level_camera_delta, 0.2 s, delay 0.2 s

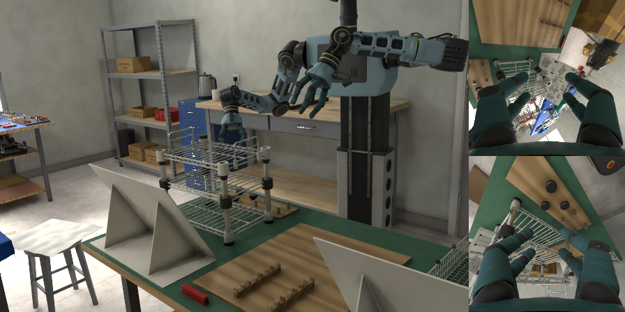R -32 418 1674, 0 86 -52, 100 0 1, 39, tips 18 -28 131, 19 28 131, -19 27 131, -19 -27 131. L 185 209 1250, -55 79 -27, -40 -53 -75, 54, tips 18 35 131, 19 -35 131, -19 -35 131, -19 35 131. Base. Camera 627, -2 26 96, 100 7 0

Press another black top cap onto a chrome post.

R514616489502493499500t500500500i500500500m500500500r500500500 L500500500500500500499i500500500m500500500r500500500 B500500500
